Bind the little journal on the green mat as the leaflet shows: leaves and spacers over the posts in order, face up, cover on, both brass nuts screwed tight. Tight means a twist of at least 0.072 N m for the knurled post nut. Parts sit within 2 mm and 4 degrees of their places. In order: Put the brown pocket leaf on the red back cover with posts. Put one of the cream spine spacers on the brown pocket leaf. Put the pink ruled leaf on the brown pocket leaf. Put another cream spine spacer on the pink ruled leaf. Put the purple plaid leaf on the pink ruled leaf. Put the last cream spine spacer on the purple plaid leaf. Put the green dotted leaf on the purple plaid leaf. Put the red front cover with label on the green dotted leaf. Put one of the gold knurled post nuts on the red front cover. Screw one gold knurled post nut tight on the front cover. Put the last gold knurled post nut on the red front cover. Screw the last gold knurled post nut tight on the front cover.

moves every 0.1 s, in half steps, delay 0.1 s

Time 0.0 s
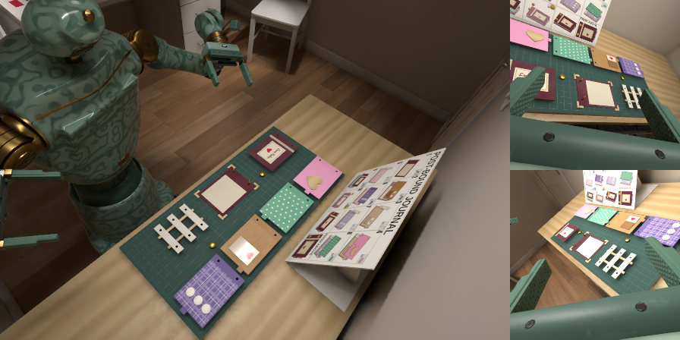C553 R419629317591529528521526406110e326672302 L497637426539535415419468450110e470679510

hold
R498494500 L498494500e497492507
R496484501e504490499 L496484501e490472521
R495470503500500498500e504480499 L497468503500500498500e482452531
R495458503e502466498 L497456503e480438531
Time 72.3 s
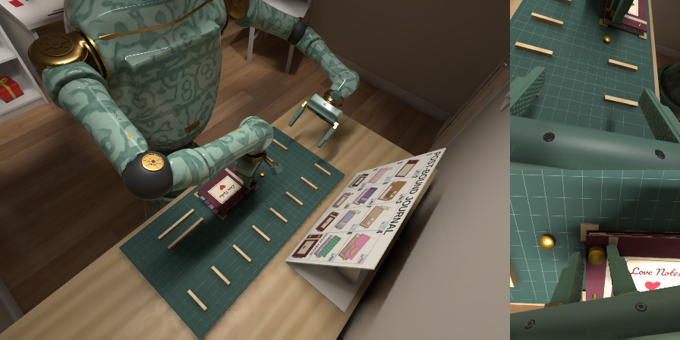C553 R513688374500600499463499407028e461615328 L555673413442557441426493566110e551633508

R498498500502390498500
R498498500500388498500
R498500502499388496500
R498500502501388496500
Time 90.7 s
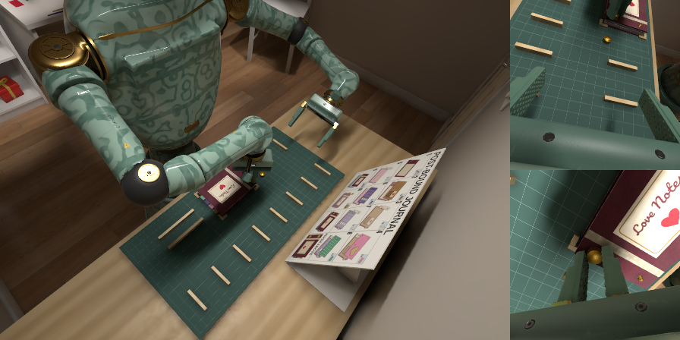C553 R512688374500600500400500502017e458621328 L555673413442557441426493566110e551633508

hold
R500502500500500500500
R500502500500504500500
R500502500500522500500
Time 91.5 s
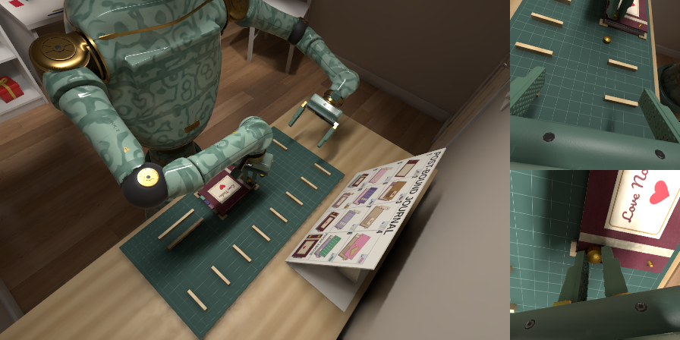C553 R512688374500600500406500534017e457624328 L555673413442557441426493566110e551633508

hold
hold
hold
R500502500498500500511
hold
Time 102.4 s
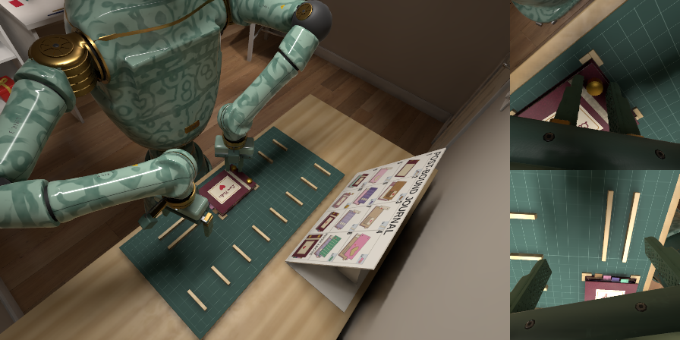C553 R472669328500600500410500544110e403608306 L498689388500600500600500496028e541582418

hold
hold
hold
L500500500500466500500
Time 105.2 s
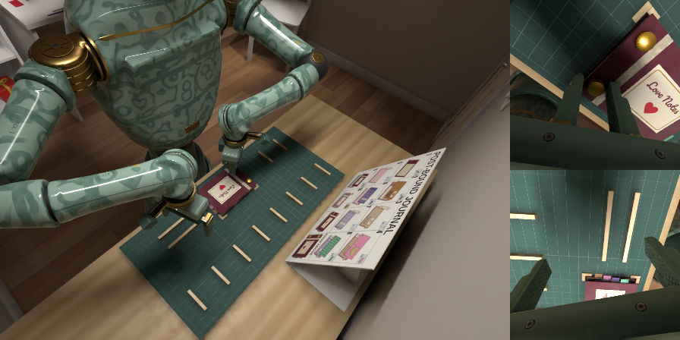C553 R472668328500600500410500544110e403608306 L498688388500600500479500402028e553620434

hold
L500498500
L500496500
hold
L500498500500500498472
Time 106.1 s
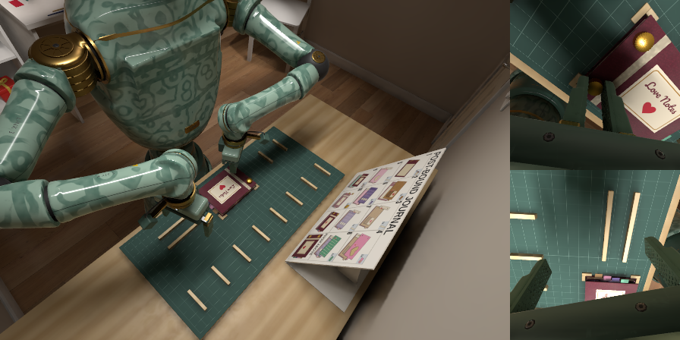C553 R472668328500600500410500544110e403608306 L498688388500600500479500402017e553620434

L500500500500532500500
L498500500502562500500
L498500500502588500500
L500500500502604500500
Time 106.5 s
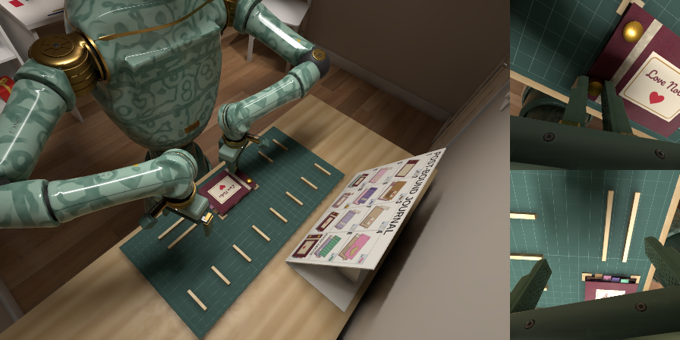C553 R472668328500600500410500544110e403608306 L498688388500600500451500413017e553618433

L500500500502610500500
L500500500502612500500
L500500500502612500500
L500500500502610498500
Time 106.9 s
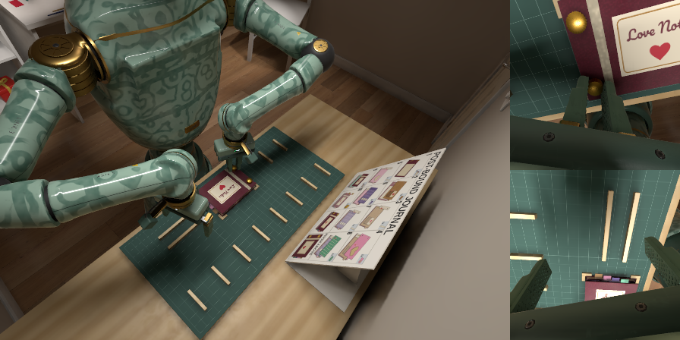C553 R472668328500600500410500544110e403608306 L498688388499600500403500475017e553610430

L500500500502610498500
L500500500502612500500
L500500500502612500500
L500500500500612500500
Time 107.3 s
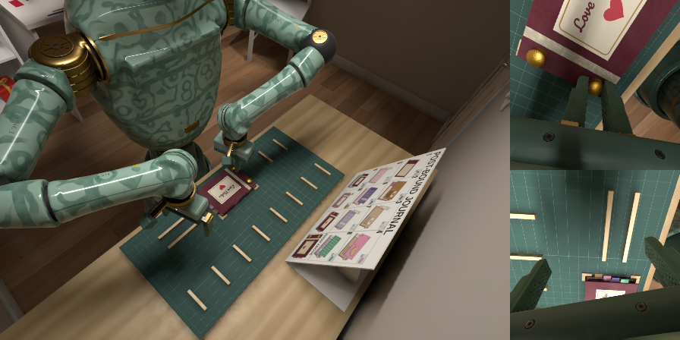C553 R472668328500600500410500544110e403608306 L498688388500600500415500553017e552602427

L500500500502612500500
L502500500502610500500
L502500500502610500500
L500500500502612500500
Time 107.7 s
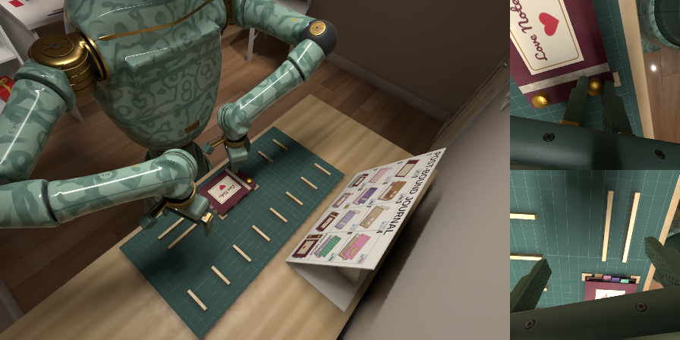C553 R472668328500600500410500544110e403608306 L498688388500600500480500598017e549595424

L500500500502612498500
L502500500502612498500
L502500500502612500500
L502500500502610500500
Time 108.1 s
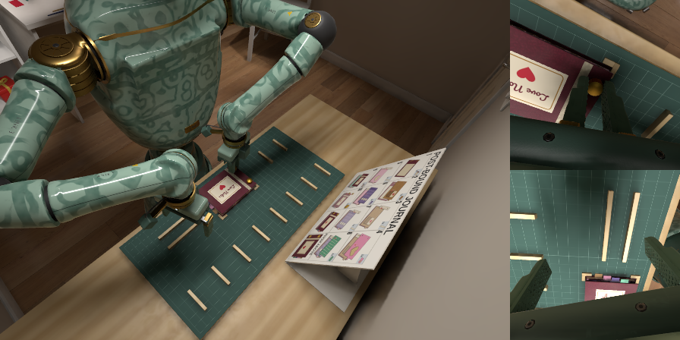C553 R472668328500600500410500544110e403608306 L498688388500600500558500581017e546588421

L500500498502610498500
L500500498502612498500
L500500498502612498500
L500500498502610498500
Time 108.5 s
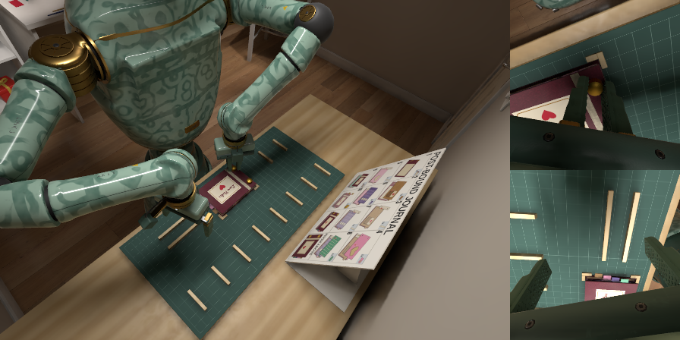C553 R472668328500600500410500544110e403608306 L498688389500600500599500514017e542583419

L500502498502598498500
L500500498500580500500
L500500498500548500500
L500500498500518500511
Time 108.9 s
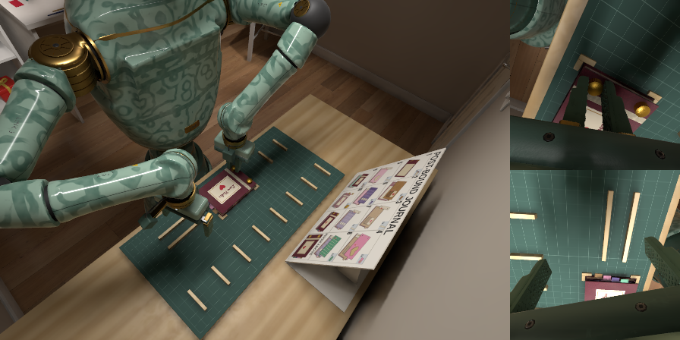C553 R472668328500600500410500544110e403608306 L498688389500600500587500451017e539579417

hold
hold
hold
hold
hold
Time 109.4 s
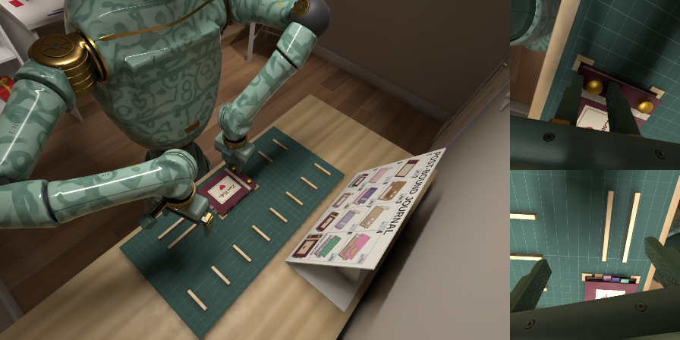C553 R472668328500600500410500544110e403608306 L498688388500600500586500448028e539579417

hold
L500500502500468500500
L500500502498434500500
L498500500498410500500
L498500500498396500500
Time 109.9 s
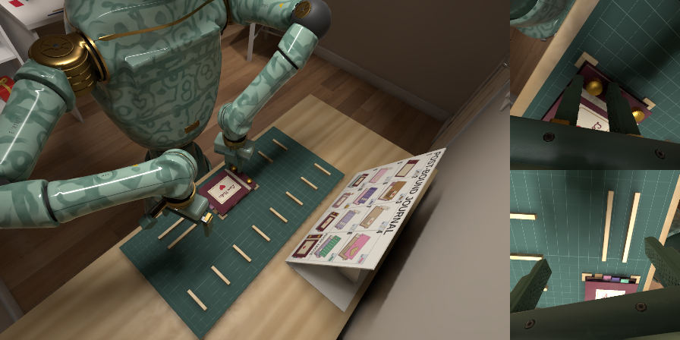C553 R472668328500600500410500544110e403608306 L498688388500600500597500477028e540580417

L500498500498390500500
L500498502498388500500
L500498502498388500500
L498500502498388500500
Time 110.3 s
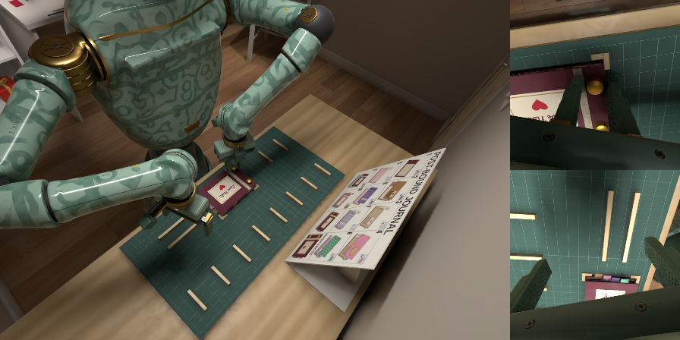C553 R472668328500600500410500544110e403608306 L498688388500600500584500554028e543584419

L500500500498388500500
L500500500498388500500
L500500500498388500500
L498498500498390500500
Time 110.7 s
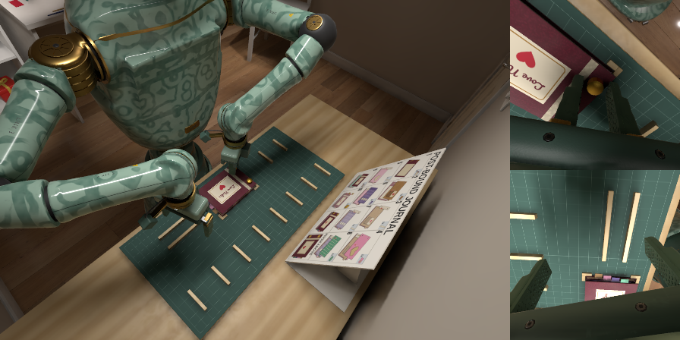C553 R472668328500600500410500544110e403608306 L498688388500600501518499598028e547590422

L498500502498388500500
L498500502498388498500
L500498500498388498500
L500498500498390500500
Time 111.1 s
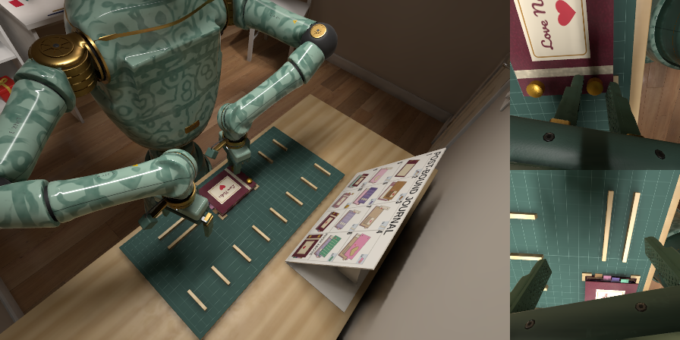C553 R472668328500600500410500544110e403608306 L498688388500600501441500581028e550597425

L500500502498388500500
L500500502498388500500
L498500500498388498500
L498500500498390498500
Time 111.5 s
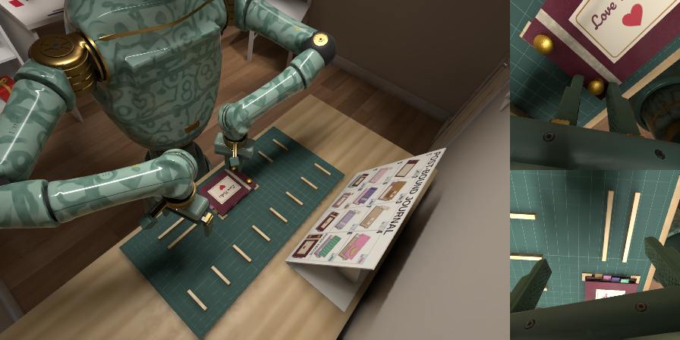C553 R472668328500600500410500544110e403608306 L498688388500600500401500512028e552604428

L498500500498390500500
L500498502498388500500
L500500502498388498500
L500500500498390498500
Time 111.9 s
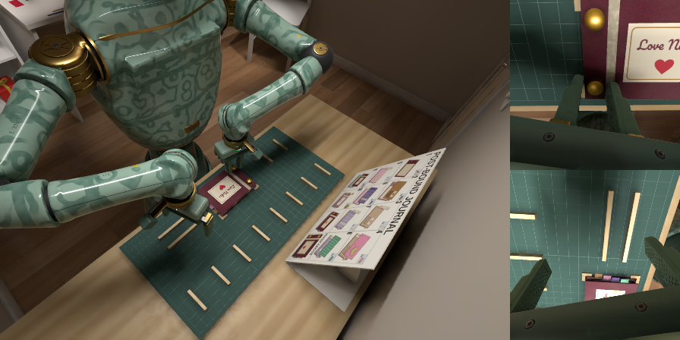C553 R472668328500600500410500544110e403608306 L498688388500600500423500437028e554612431

L498500500498402500500
L498500502498420500500
L498500502500454500500
L500498500500482500472
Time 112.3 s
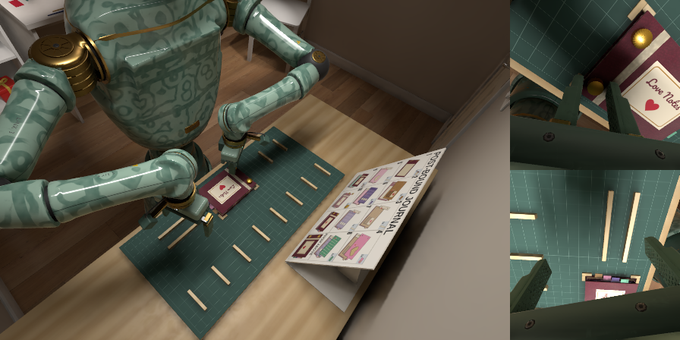C553 R472668328500600500410500544110e403608306 L498688388500600500477500403028e553620434

hold
hold
hold
L500500502500506500500
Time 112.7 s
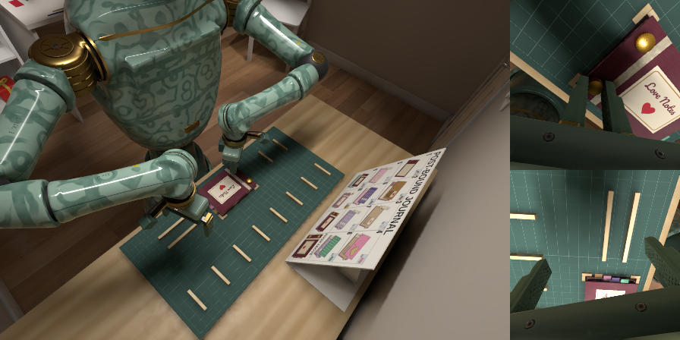C553 R472668328500600500410500544110e403608306 L498688388500600500481500402017e553621435

L500500502500532500500
L500500502502564500500e501468487
L498500500502590500500
L498500500502604498500
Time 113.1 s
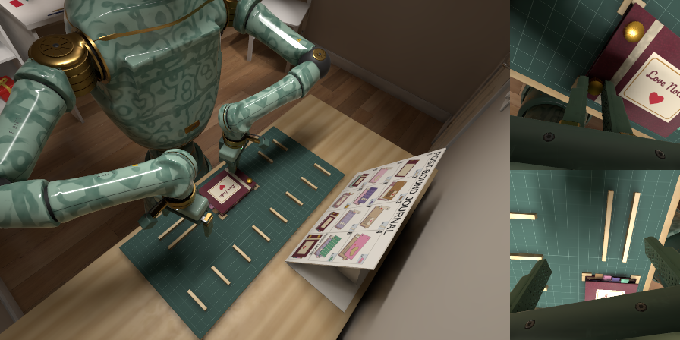C553 R472668328500600500410500544110e403608306 L498688388500600500452500413017e554618434

L500500500502610500500
L500500500502612500500
L500500500502612500500
L500500500502612500500
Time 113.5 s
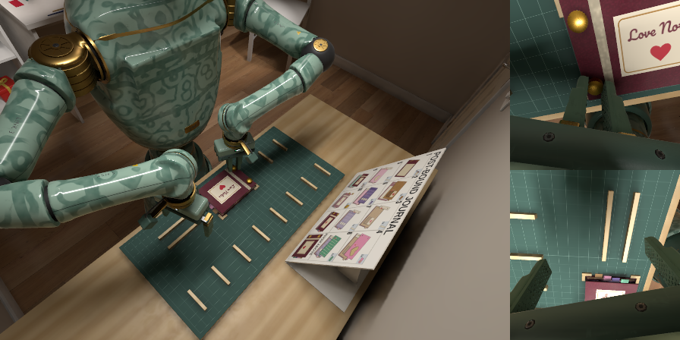C553 R472669328500600500410500544110e403608306 L498688388500600500403500474017e553609430

L500500500502612500500
L500500500502610498500
L500500500500610498500
L500500500502610500500
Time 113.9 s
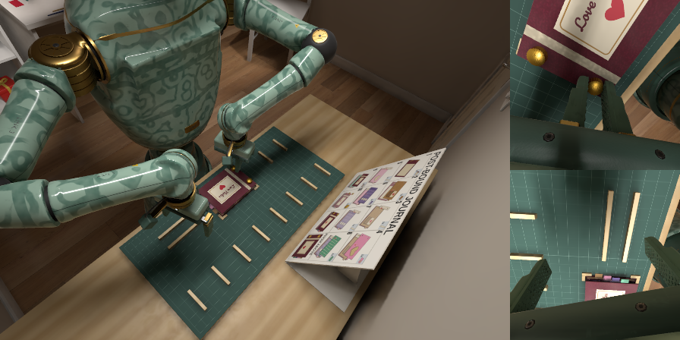C553 R472668328500600500410500544110e403608306 L498688388500600500415500552017e552601427

L500500500502612500500
L500500500502612500500
L500500500502612500500
L500500500502612500500
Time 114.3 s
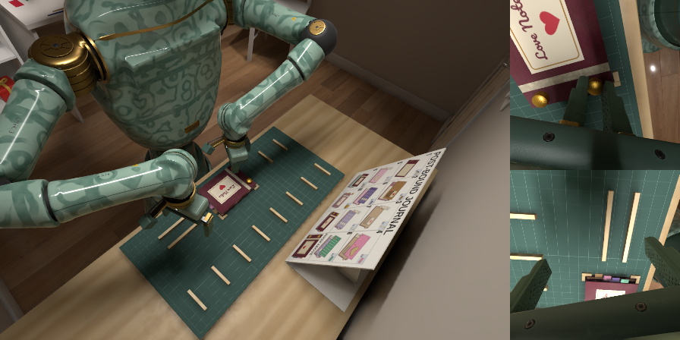C553 R472668328500600500410500544110e403608306 L498688388500600500479500598017e549594424

L500500500502612500500
L500500500502610500500
L500502500502610498500
L500502500502612498500
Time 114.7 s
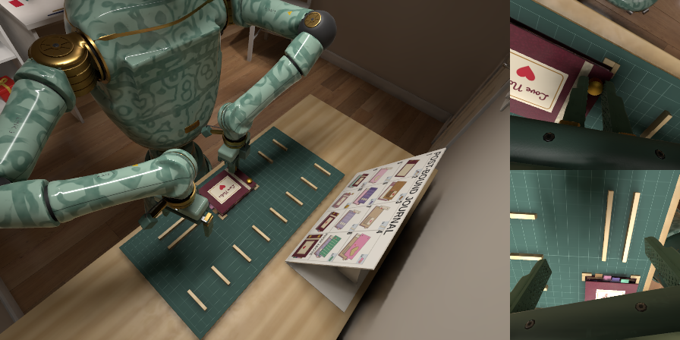C553 R472668328500600500410500544110e403608306 L498688388500600500557500582017e546588421

L500502500502612500500
L500502500502610500500
L500502500502610498500
L500502500502610498500
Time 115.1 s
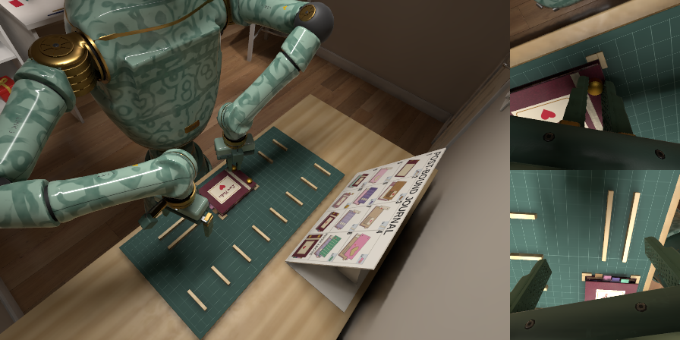C553 R472668328500600500410500544110e403608306 L498688389500600500599500515017e542583419

L500502498502598498500
L500502498502580500500
L500502498500548500500
L500502500500518500511
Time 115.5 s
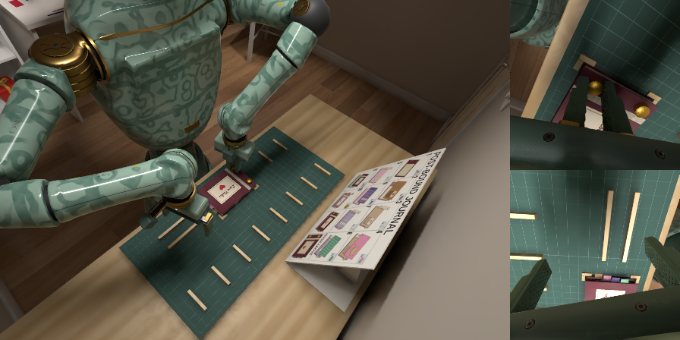C553 R472668328500600500410500544110e403608306 L498688389500600500588500452017e539579417

hold
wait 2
L498498500
hold
hold
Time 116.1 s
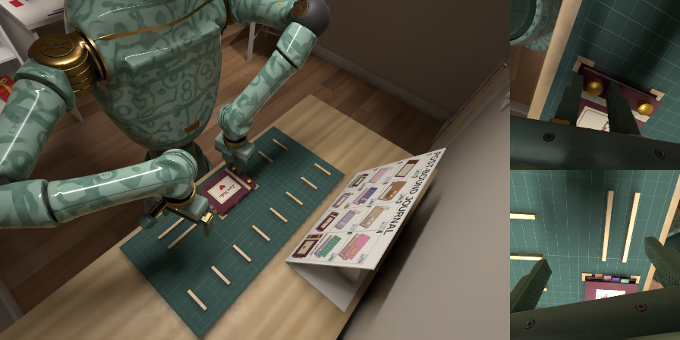C553 R472668328500600500410500544110e403608306 L498689388500600500586500449028e538579417

hold
L500500500500468498500
L500500500498434500500
L500498502498410500500
L500498502498396500500
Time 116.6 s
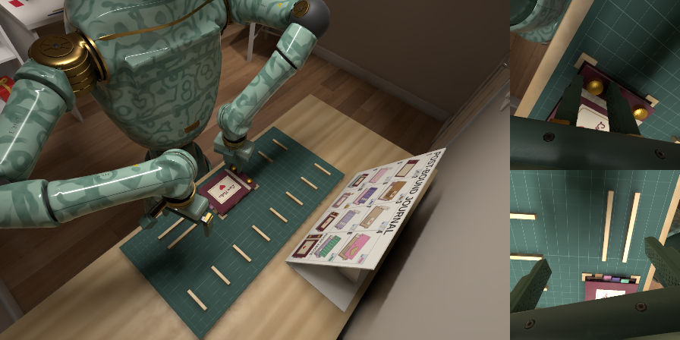C553 R472668328500600500410500544110e403608306 L498689388500600500595500470028e539580417

L500498500498390500500
L498500500498390500500
L500500500498388500500
L500500502498388500500
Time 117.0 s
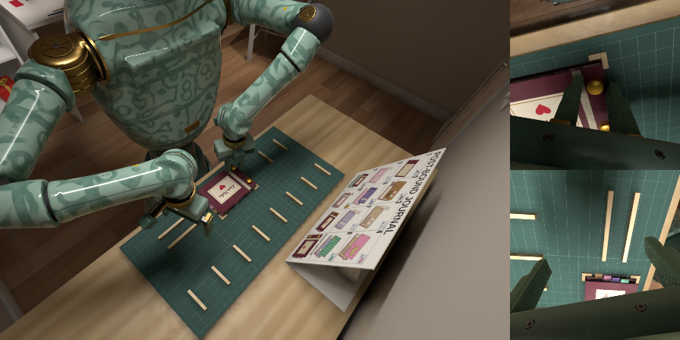C553 R472668328500600500410500544110e403608306 L498688388500600500589500545028e543584419

L500498502498388500500
L498500502498388500500
L500500500496390501500
L500500500498390500500
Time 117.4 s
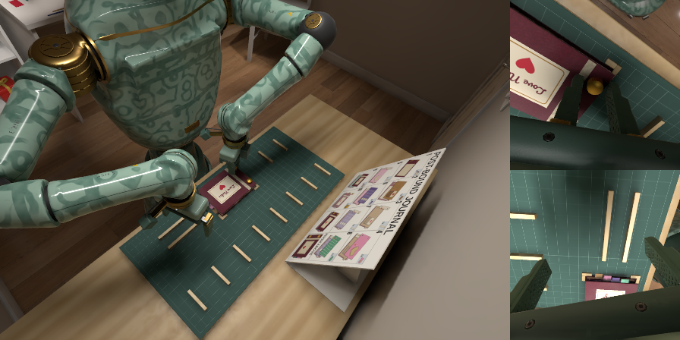C553 R472668328500600500410500544110e403608306 L498688388500600501528499596028e547590422

L498500502498390500500
L498498500498388500500
L500498500498388500500
L500500500498390500500
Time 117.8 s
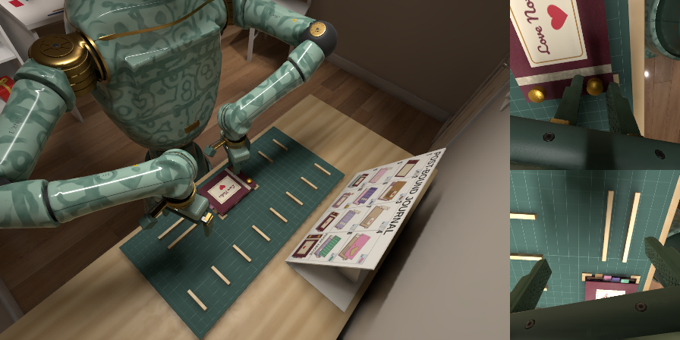C553 R472668328500600500410500544110e403608306 L498688388500600500450500586028e550596425

L500500502498388498500
L498500502498388498500
L498500500498390500500
L500500500498390500500
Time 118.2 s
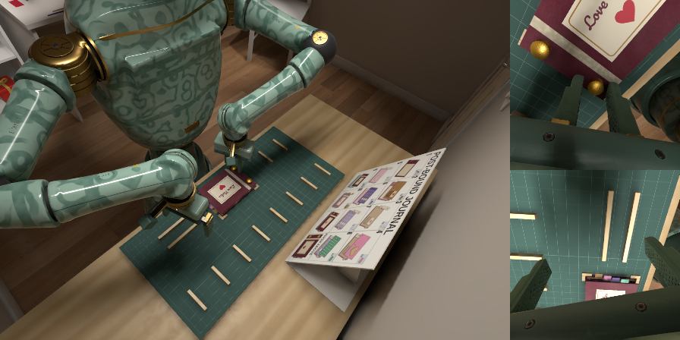C553 R472668328500600500410500544110e403608306 L498688388500600500403500523028e552604428

L500500502498390500500
L500500502498388500500
L498498500498388500500
L498498500498392498500
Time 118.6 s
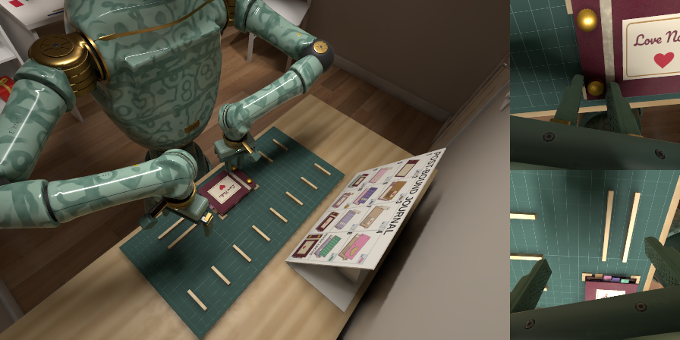C553 R472668328500600500410500544110e403608306 L498688388500600500416500445028e554612431

L498500500500404498500e498528509
L500500502500420500500
L500500502500452500500
L500500500498482500472
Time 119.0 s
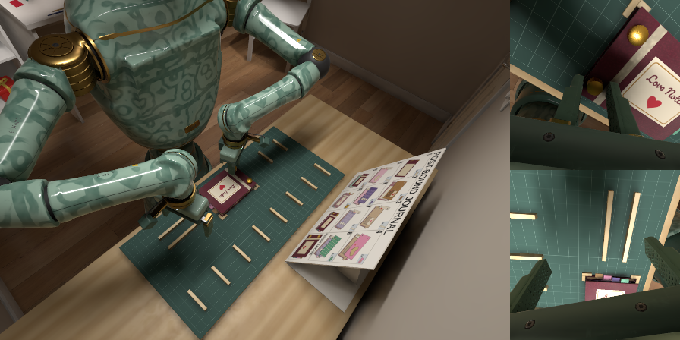C553 R472668328500600500410500544110e403608306 L498688388500600500472500404028e553618434

hold
hold
hold
hold
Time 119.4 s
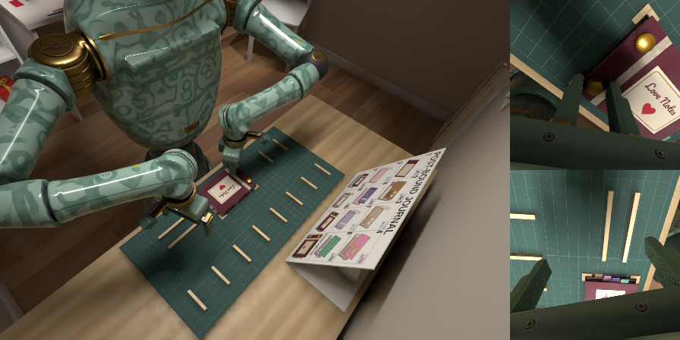C553 R472669328500600500410500544110e403608306 L498688388500600500480500402028e553620434

hold
hold
hold
L498500502500506500500
L498500502502534500500
